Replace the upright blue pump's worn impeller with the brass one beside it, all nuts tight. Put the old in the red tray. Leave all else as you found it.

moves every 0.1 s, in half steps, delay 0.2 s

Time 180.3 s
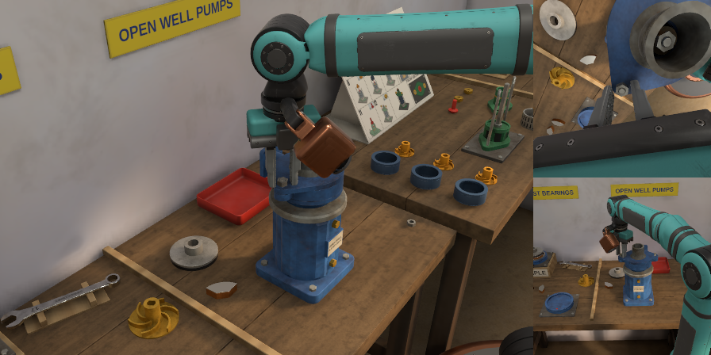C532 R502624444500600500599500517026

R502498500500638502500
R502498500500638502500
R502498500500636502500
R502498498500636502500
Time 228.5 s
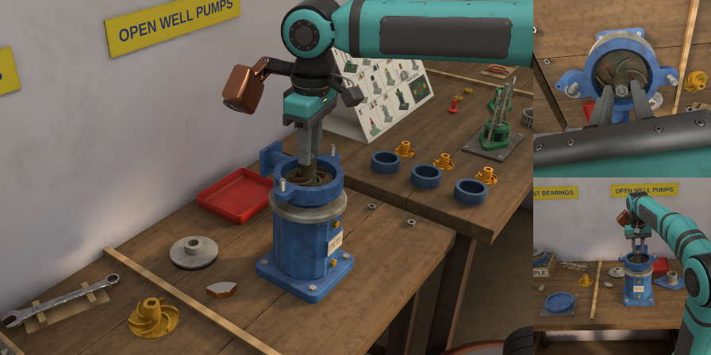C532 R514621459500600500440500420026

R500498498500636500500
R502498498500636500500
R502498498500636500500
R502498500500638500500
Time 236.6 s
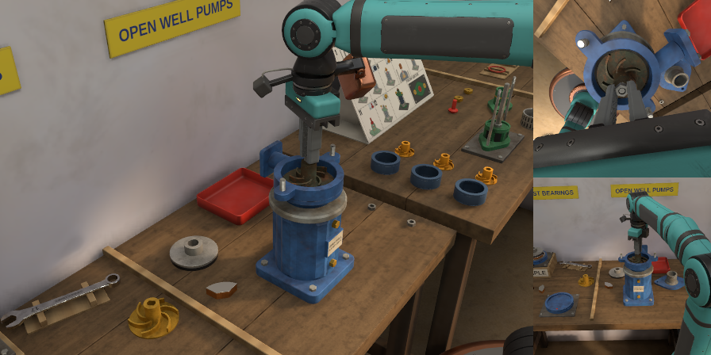C532 R514621459500600500453500588016

R502498500500364500500
R502498500500362500500
R502498498502362500500
R502498498502364500500
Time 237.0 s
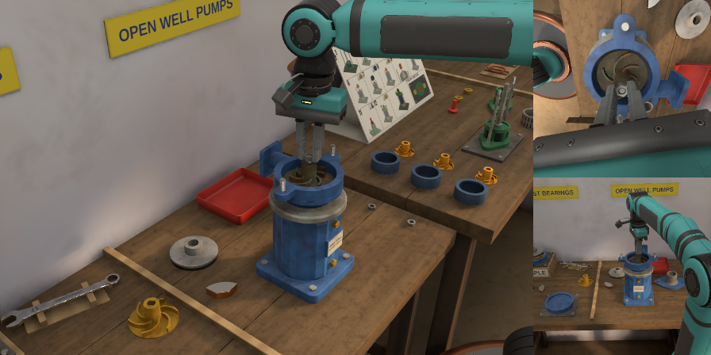C532 R514621459500600500408500539016

R502498498500364500500
R502498498500364500500
R502498498500362500500
R502498500500362500500
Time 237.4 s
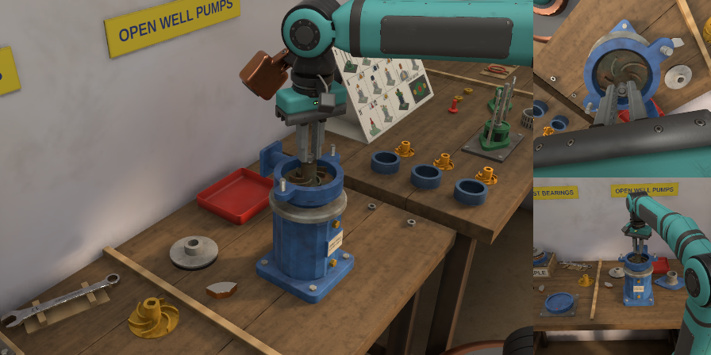C532 R514621459500600500414500449016

R502498500500362500500
R502498500500364500500
R502498498500364500500
R502498498500364498500
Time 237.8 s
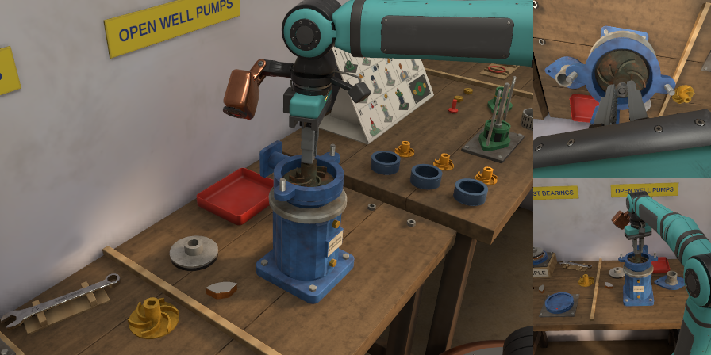C532 R514621459500600500480500402016

R502498498500362498500
R502498498500362498500
R502498500500362500500
R502498500500364498500
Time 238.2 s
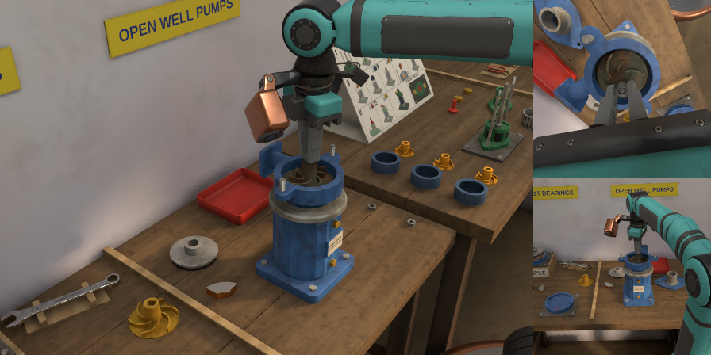C532 R514620459500600500550501413016

R502498500500364498500
R502498500500364498500
R502498498500362500500
R502498498500362500500
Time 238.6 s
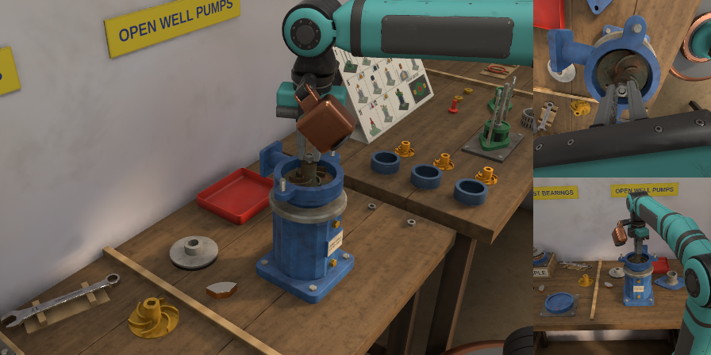C532 R514620459500600500599500488016

R502498498502362498500
R502498500502392498500
R502498500502436500500
hold
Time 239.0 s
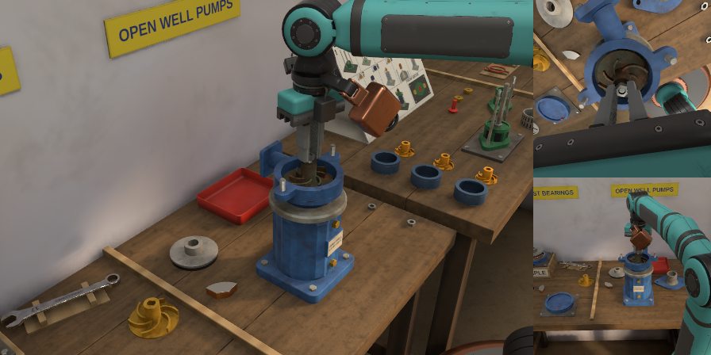C532 R514620459500600500576500565016

hold
hold
R502498498500500500510
hold
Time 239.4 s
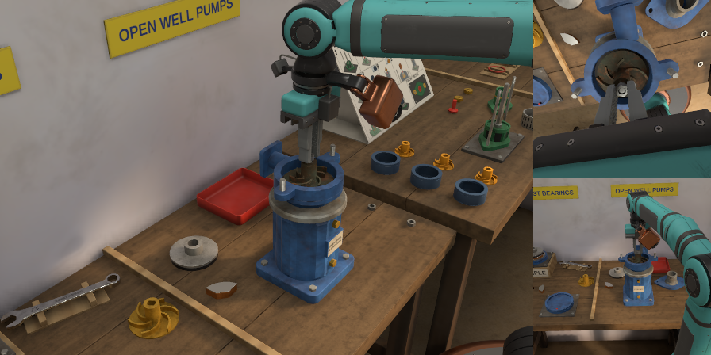C532 R514620459500600500563500578016

hold
R502498500500530500500
R502498500500574500500
R502498500500612500500
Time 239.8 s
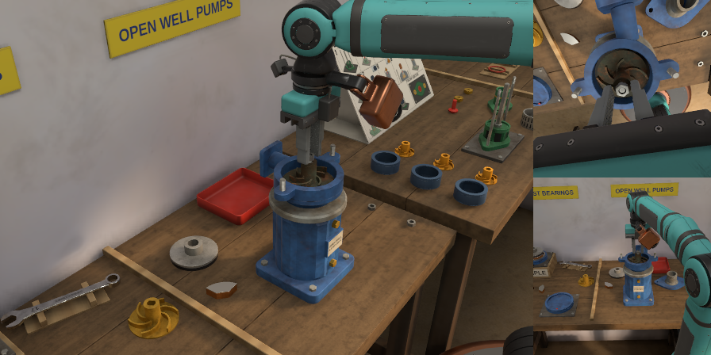C532 R514620459500600500562500578026

R502498500500630500500
R502498500500636500500
R502498500500638500500
R502498498500638500500
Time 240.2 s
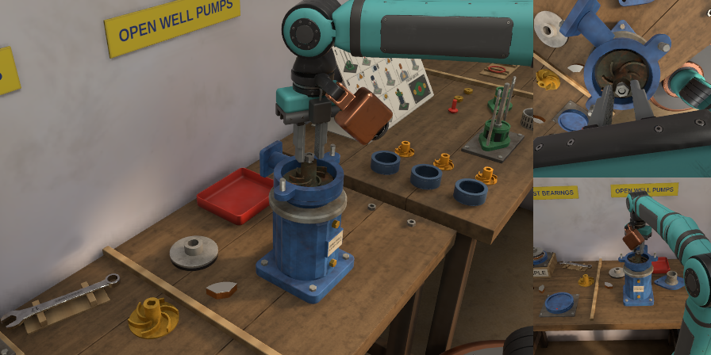C532 R514620459500600500594500534026

R502498498500638502500
R502498498500638502500
R502496500500638502500
R502496500500636502500
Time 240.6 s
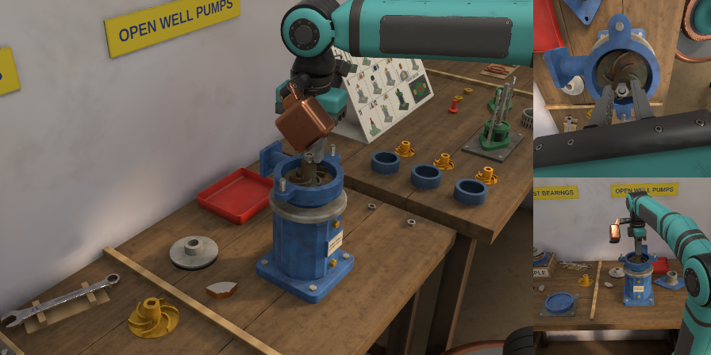C532 R514620459500600500588500453026

R502498500500636500500
R502498498500636500500
R502498498500638500500
R502498498502638502500
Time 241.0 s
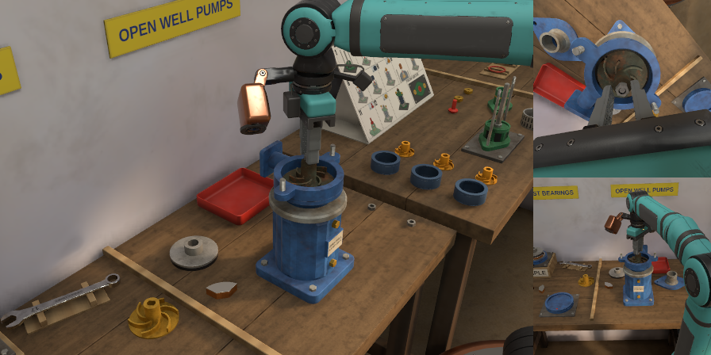C532 R514620459500600500525500403026

R502498500502638502500
R502498500500636500500
R502498500500636500500
R502498498500636500500
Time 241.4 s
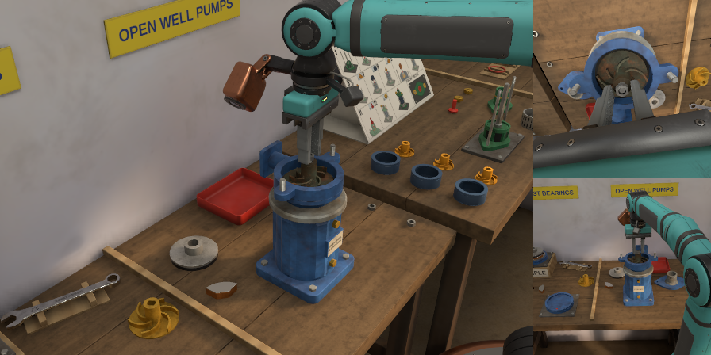C532 R514620459500600500445500417026

R502498498502638500500
R502498498502638500500
R500498500500636500500
R500498500500636500500
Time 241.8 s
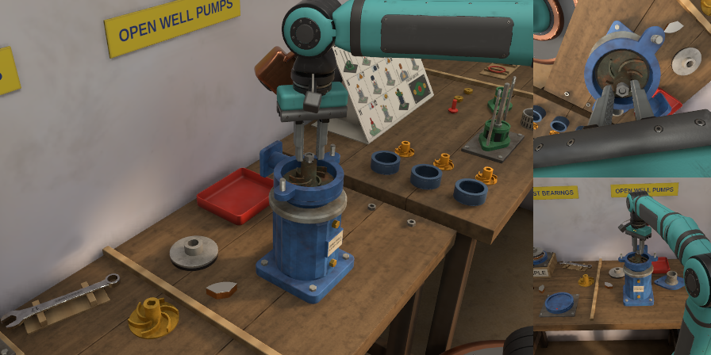C532 R514620459500600500401500484026

R502498500500636500500
R502498498500638500500
R502498498500616500500
R502498498500574500500
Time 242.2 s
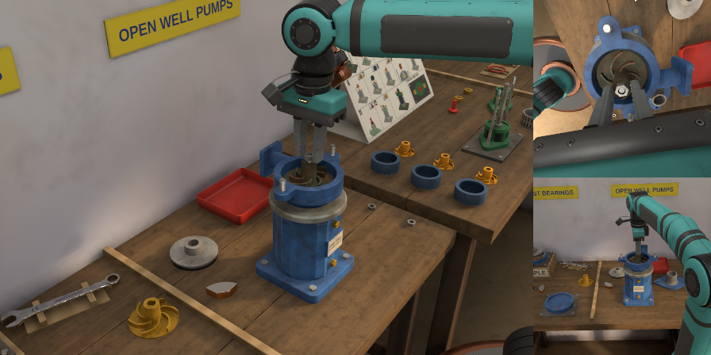C532 R514620459500600500429500570026

R502498500500532500474
hold
hold
hold
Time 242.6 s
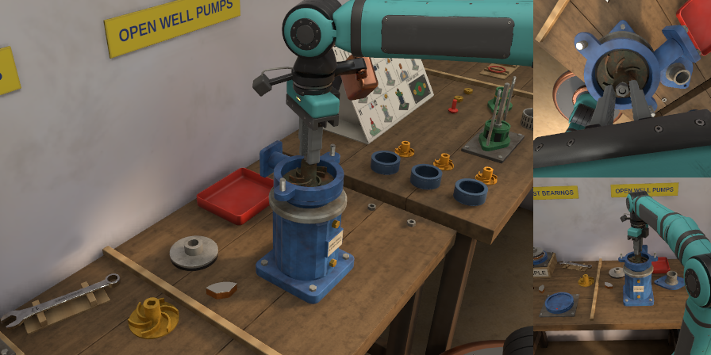C532 R514620459500600500464500593022

R502498498500478500500
R502498498500436500500
R502496498500394500500
R502496498500372500500
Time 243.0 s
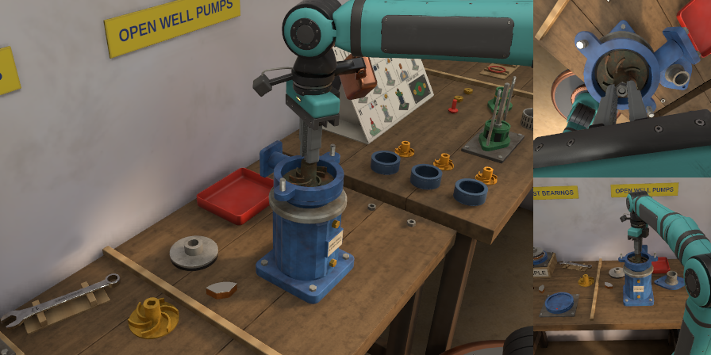C532 R514620459500600500458500591016

R502496498500366500500
R502496498500364500500
R502496498500364500500
R502496498500364500500
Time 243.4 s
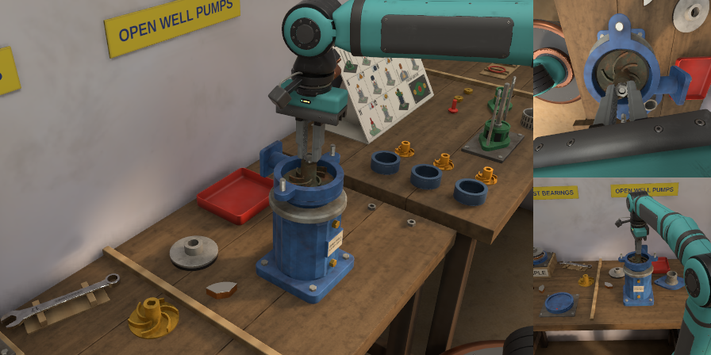C532 R514620459500600500407500538016

R502496498502364500500
R502496498502364500500
R502496498500364500500
R502494498500364500500
